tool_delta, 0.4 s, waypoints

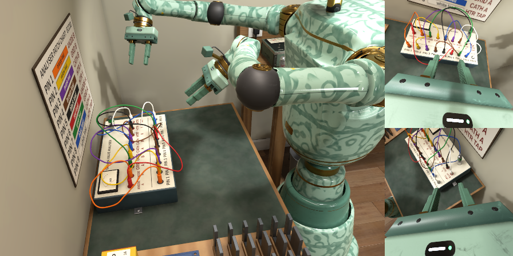R -221 448 1100, -15 79 -60, -97 -1 23, 45. L -33 471 858, -78 62 -6, -9 -1 100, 45. Base. Camera 699, -3 56 82, 100 6 0

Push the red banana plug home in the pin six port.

done
